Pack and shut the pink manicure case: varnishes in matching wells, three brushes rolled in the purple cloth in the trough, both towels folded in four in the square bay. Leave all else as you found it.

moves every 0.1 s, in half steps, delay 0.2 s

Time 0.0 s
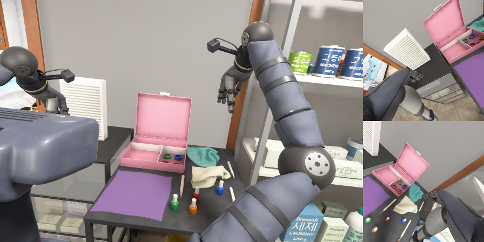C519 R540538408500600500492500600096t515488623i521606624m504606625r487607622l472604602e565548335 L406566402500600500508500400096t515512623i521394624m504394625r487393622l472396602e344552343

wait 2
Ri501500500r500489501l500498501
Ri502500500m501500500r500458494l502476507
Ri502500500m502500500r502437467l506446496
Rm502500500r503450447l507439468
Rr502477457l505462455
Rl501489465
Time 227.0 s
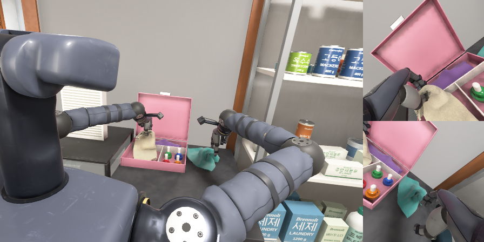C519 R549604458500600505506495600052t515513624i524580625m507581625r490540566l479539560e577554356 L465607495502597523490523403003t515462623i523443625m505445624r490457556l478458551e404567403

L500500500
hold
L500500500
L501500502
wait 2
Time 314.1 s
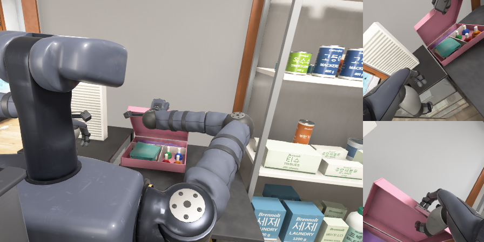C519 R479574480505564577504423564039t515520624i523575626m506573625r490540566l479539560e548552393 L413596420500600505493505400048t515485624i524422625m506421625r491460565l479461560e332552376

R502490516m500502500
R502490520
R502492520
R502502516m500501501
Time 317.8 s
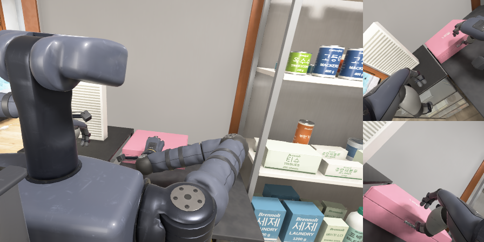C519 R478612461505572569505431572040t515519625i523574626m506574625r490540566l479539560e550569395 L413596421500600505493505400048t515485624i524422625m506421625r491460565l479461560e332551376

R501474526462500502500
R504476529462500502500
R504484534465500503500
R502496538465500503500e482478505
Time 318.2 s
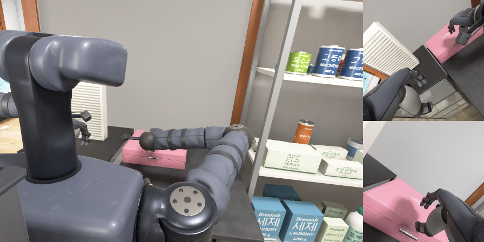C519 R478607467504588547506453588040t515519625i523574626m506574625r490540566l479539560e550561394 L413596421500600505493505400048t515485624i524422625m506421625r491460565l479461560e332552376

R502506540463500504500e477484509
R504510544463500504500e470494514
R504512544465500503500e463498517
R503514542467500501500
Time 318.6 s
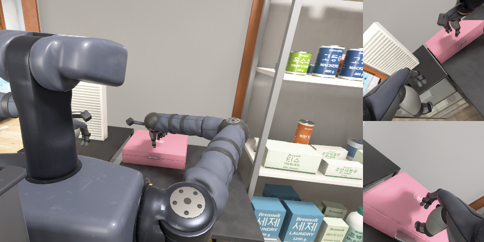C519 R479608475502598522506478597040t515519625i523574626m506574625r490540566l479539560e545558396 L413596421500600505493505400048t515485624i524422625m506421625r491460565l479461560e332551376

R501518533472500502500
R502526523480500502500
R504526512
R502522503497500500500
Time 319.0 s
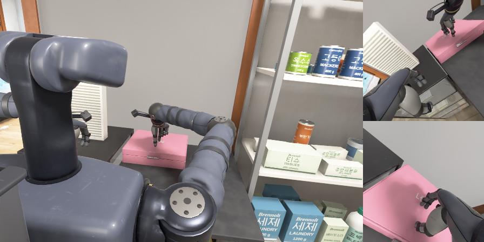C519 R479612481500600500507500600040t515519625i523574626m506574625r490540566l479539560e537560400 L413596421500600505493505400048t515485624i524422625m506421625r491460565l479461560e332552375

R502518499
R500516497
R500518500
hold
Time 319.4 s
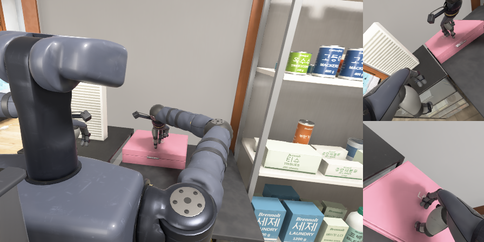C519 R479615482500600500507500600040t515519625i523574626m506574625r490540566l479539560e536562401 L413595420500600506493506400048t515485624i524422625m506421625r491460565l479461560e332552376

hold
R500516493t500501500i501501500
R501516487
R498516484
R498516484t500498500i500497499
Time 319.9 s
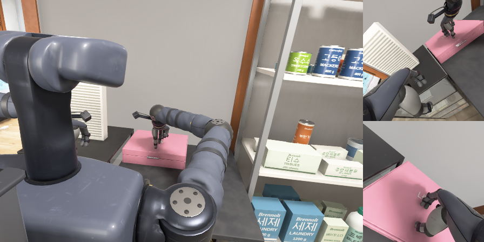C519 R479615481500600500507500600039t515521624i524576626m506574625r490540566l479539560e537562400 L413596420500600505493505400048t515485624i524422625m506421625r491460565l479461560e332552376

R499516481t500497500
R500516483t500495500
R500514483t500494501i500499500
R500514483t500494501i500500501
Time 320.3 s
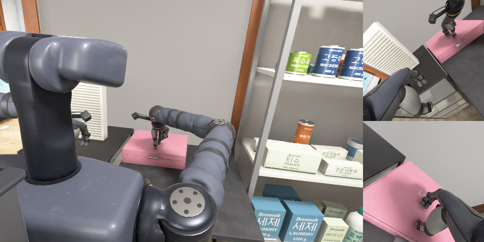C519 R479615478500600500507500600036t515523624i524574625m506575625r490540566l479539560e539561400 L413596420500600505493505400048t515485624i524422625m506421625r491460565l479461560e332552376

R500514483t500494501
R500514483
R499516481e508498497
R500516483m500499500e506498498
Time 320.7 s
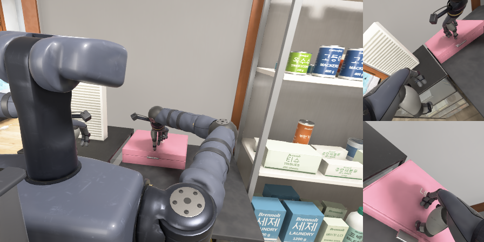C519 R479615476500600500507500600042t515519624i524577626m506575625r490540566l479539560e540561399 L413596420500600505493505400048t515485624i524422625m506421625r491460565l479461560e332552375

Ri499496499e503498498
Ri499495499
R501514494
R500514497497500500500t499497501i500499500
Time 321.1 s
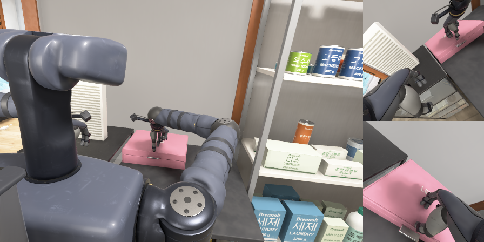C519 R479615473500600500507500600041t515519624i524575625m506574625r490540566l479539560e541559398 L413596420500600505493505400048t515485624i524422625m506421625r491460565l479461560e332552376

R500512497t499492501i500506501m500505501
R500498497t499481500i500517501m501516501
R502482496t499469498i500526499m501527499
R503464498t500477498i500527498m501531497
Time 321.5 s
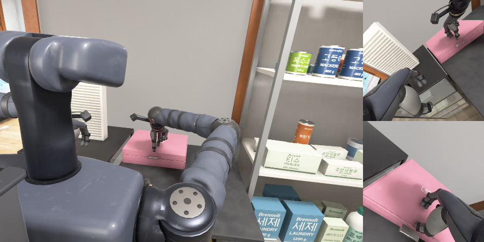C519 R479615473500600499507501600043t515517625i523575625m506575625r490540566l479539560e541559398 L413595420500600505493505400048t515485624i524422625m506421625r491460565l479461560e332552376

R509454491503500500500t501491499i500512499m500513499
R523454477503498500500t501501501i500502501m499500501
R538458464500496500500i500497501
R550466453500496500500t500502501
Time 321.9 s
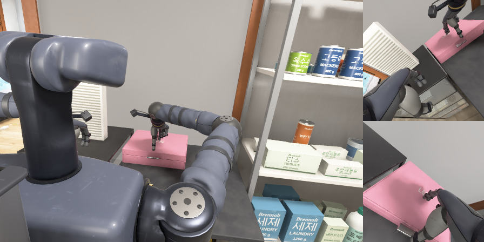C519 R480607472500600500506500600096t515491623i523602625m507605624r490540566l479539560e544556396 L413596421500600505493505400048t515485624i524422625m506421625r491460565l479461560e332552375

R555472446500494500500e564480455
R557474445499494498500t500501500i500499500m500499500e564486452
R557472445499494498500e562492449
R557472445498494501500e560494446
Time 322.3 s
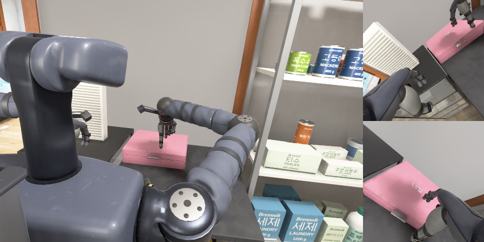C519 R491600461500600501502499600091t515494625i523600625m506600626r490540566l479539560e558552387 L413596421500600505493505400048t515485624i524422625m506421625r491460565l479461560e332552376

R558474444498494501500
R558478444
R559486441499496498500
R559490441
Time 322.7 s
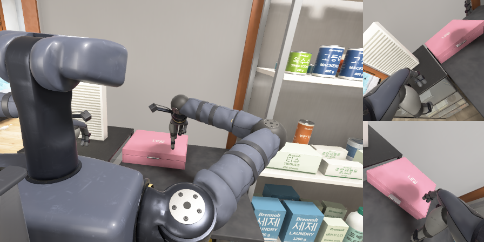C519 R503594449500600501498499600090t515494625i523599626m506599626r490540566l479539560e571552374 L413596421501600505493505400048t515485624i524422625m506421625r491460565l479461560e332552375

R560494443498496501500
R560494443498496501500
R560494443
R560494443499496498500
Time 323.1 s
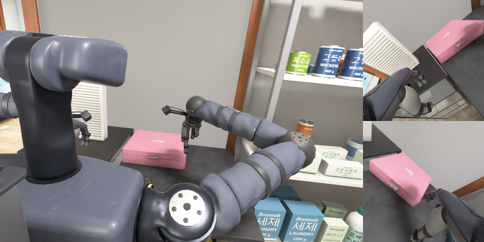C519 R516592437500600500496500600090t515494625i523599626m506599626r490540566l479539560e582556360 L413596421501600505493505400048t515485624i524422625m506421625r491460565l479461560e332552375

R558494444
R551496451
R541498461498498501500
R524498478
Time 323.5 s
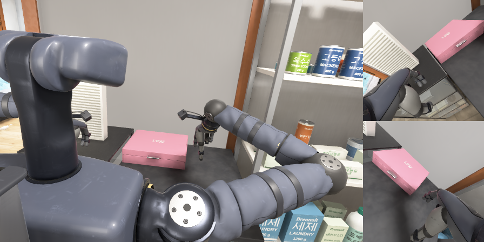C519 R529591424500600501494499600090t515494625i523599626m506599626r490540566l479539560e589562344 L413596421501600505493505400048t515485624i524422625m506421625r491460565l479461560e332552375

R507498493
hold
hold
hold
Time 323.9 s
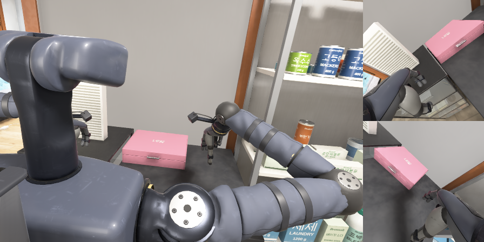C519 R533591420500600500493500600090t515494625i523599626m506599626r490540566l479539560e590564340 L413596421500600505493505400048t515485624i524422625m506421625r491460565l479461560e332552376

hold
hold
hold
R500500500
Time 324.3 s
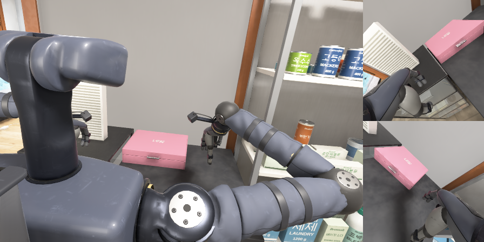C519 R533591420500600500493500600090t515494625i523599626m506599626r490540566l479539560e590564340 L413596421500600505493505400048t515485624i524422625m506421625r491460565l479461560e332552376

hold
hold
hold
hold
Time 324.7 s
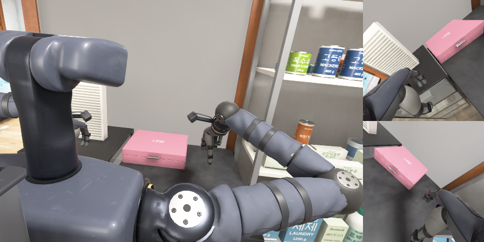C519 R533591420500600500493500600090t515494625i523599626m506599626r490540566l479539560e590564340 L413596421500600505493505400048t515485624i524422625m506421625r491460565l479461560e332552376

done
